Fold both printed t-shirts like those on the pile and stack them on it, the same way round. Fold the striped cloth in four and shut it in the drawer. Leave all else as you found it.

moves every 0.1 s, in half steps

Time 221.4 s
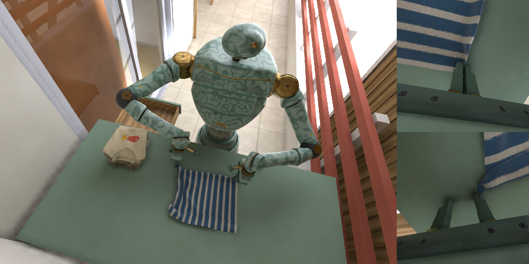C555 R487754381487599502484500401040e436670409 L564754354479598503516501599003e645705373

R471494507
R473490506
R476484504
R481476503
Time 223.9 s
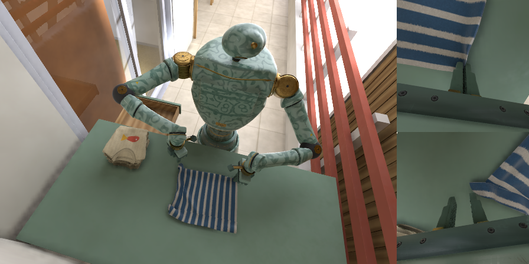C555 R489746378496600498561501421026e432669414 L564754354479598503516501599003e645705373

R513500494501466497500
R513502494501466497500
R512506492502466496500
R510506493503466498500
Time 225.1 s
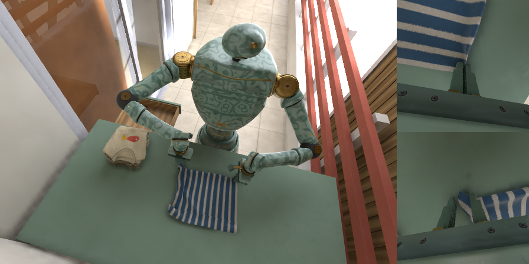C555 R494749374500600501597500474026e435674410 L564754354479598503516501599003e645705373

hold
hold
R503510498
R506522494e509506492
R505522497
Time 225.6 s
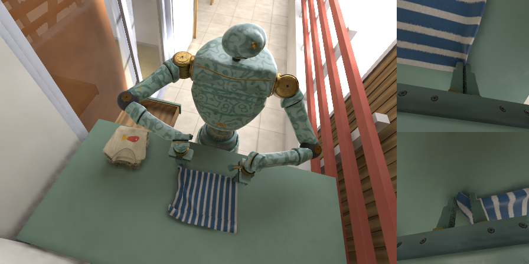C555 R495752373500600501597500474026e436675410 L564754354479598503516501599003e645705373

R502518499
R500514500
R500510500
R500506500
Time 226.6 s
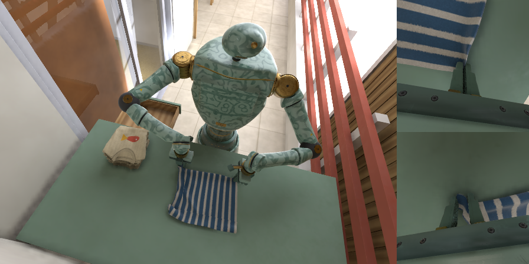C555 R495755373500600500597500474013e437676409 L564754354479598503516501599003e645705373

hold
R501504502500500500495
hold
R501504502500500500497
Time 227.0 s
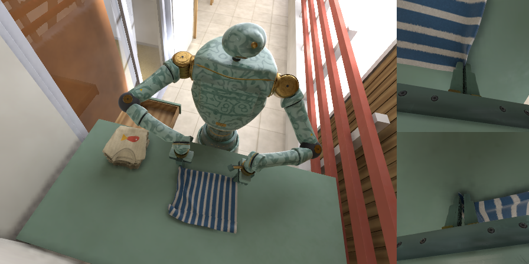C555 R495755373500600500597500474002e437676409 L564754354479598503516501599003e645705373

hold
hold
hold
R501504502502500499497
hold
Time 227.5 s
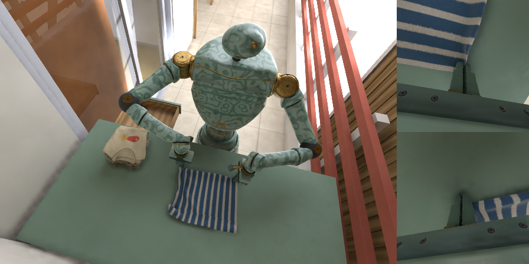C555 R495755373500600500597500474002e437676409 L564754354479598503516501599003e645705373

hold
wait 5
R500480500500508500500 L501484502
R499454498500518500500 L500460500
R497438495499528498500 L499442496500502500500
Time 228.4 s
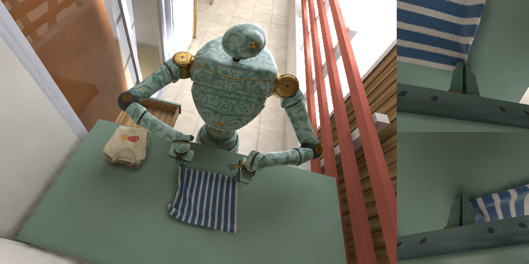C555 R495750373500600500595500468002e437673409 L564750354479598503516500599003e645704372

R497440492501534497500 L498440494498504501500
R497450492501536497500 L499450491
R496460491499536498500 L498462489499502503500
R496464491499536498500 L499466491
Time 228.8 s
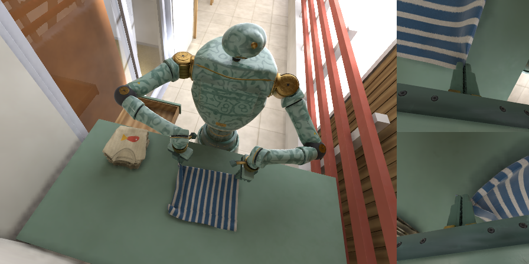C555 R494739371501600499583498444002e435666410 L564739352478598503518501598003e645699368

R499466491499536498500 L501464490499502503500
R498466489498536497500 L499464488498502504500
R498464489498538497500 L499464488
R496464491499538496500 L499464491498500501500
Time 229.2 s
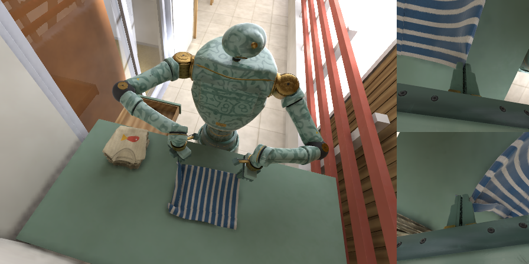C555 R494732369503600498567497426002e435660410 L564732350477597502519502598003e645695366

R496464491501536497500 L498464489498500501500
R496464491499536498500 L499464488499502503500
R496464491499536498500 L499464488498502504500
R496466491498536497500 L501464490
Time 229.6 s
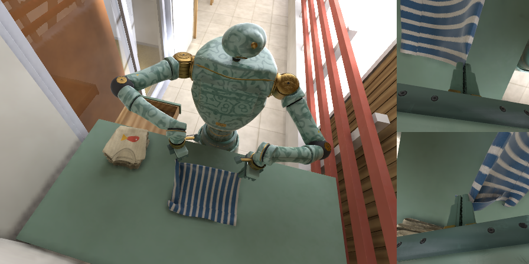C555 R493724366504600496541495409002e434655411 L564724347475597501520504598003e645691364

R496466491498538497500 L501464490498502501500
R495464489499538498500 L498464489498502504500
R497464488499536498500 L498464487
R497464488499536496500 L500464486497502502500
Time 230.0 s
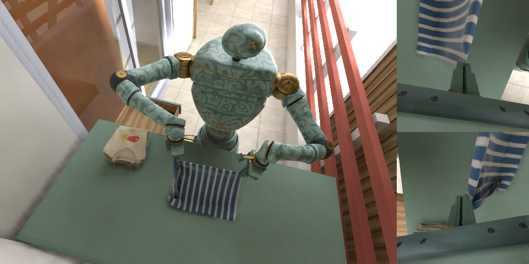C555 R492717364504600494517494402002e435649412 L563717345473596500521506598003e644687363

R497462488498536494500 L498462487
R496462486498536494500 L498462487497502502500
R496462486499536496500 L498464487497502502500
R496462486499536496500 L500464486497502502500
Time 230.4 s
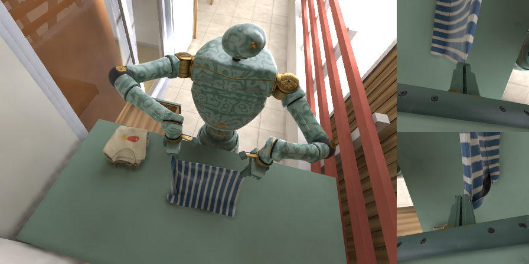C555 R491709361506599492490493401002e435644413 L563709341472596499522508597003e643683361

R494464487498536497500 L500462486498502504500
R494464487498538497500 L500462486
R494464487499538496500 L499462484497502502500
R494462487499536496500e507470507 L500462486
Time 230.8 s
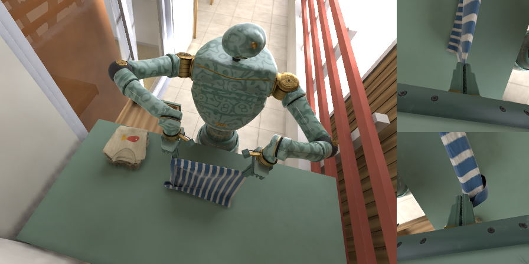C555 R490700357507599489460493409002e436639415 L563700338469595498524510597003e642678359

R493462486499536496500e507468510 L500462486497502502500
R494462487499538496500 L500462486497502502500
R494464487498538497500 L500462486497502502500
R493464486498536497500 L502462484
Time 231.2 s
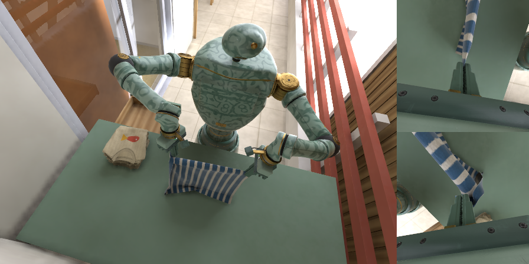C555 R490692354508599486436494423002e438632416 L562692334467594496525513596003e641674358

R490464485499538496500 L502462484497500502500
R491464487499538496500 L501464483
R491466487499536496500 L503466483496500501500
R491468487499538496500 L503466483496500501500
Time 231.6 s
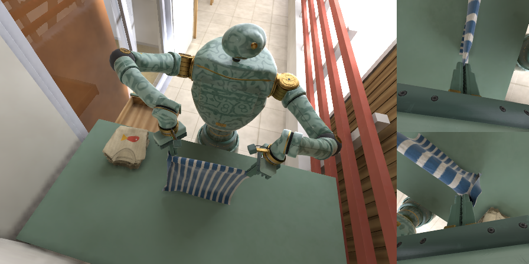C555 R489684350509598484418498443001e440628417 L561684331466594495526515595003e639669356

R490468488499538496500 L503468483496500501500
R487468487499538496500 L503468483496498501500
R487468487499538496500 L504466485496498501500
R488468486499538496500 L505464482496498501500
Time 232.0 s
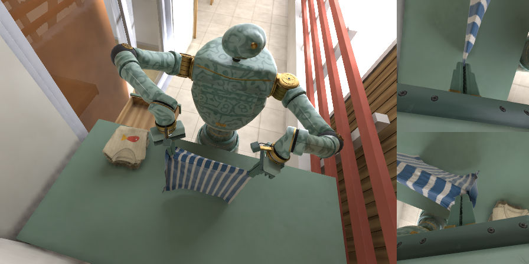C555 R488678348509598481406502465002e442623418 L561678328464593493525517595003e638664356

R494468487498536494500 L502466484496500501500
R492468488498536494500 L502468484496500501500
R491468487498536494500e516474506 L502468484497500502500
R491468487500536493500 L500468486497500502500
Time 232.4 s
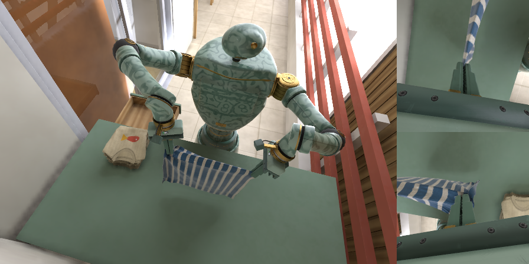C555 R487670344509597477400508495002e445619419 L561670324463592490526520594003e636660355

R493466486500536493500e513486501 L502466484496498501500
R491468487498536494500e509494496 L501466483496498501500
R494468487498534494500e511492498 L499468484497500502500
R498474489498528494500e511492498 L498474489497500502500
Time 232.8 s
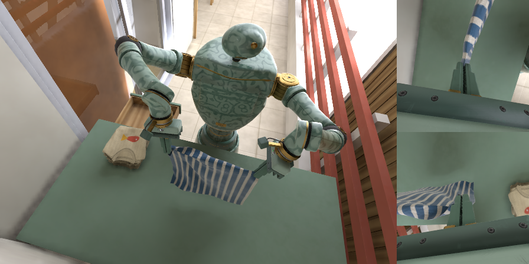C555 R485664341508596475403513518002e448616419 L561664321462592488525523594003e634655355

R500482493499520496500e507498496 L498480494
R499490496499512498500 L499488496498500501500
L500496500
R499498503500500500500
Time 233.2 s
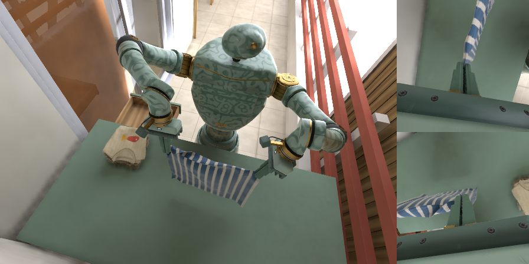C555 R485661339507596473406516531002e449616419 L561660320461591487525524594003e633653355

hold
hold
hold
hold
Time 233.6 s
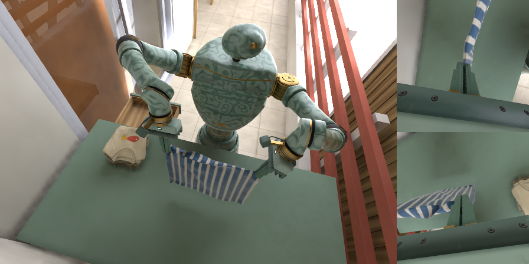C555 R485661340507596473406516530002e449616419 L561661320461591487525524594003e633653355

hold
hold
hold
hold
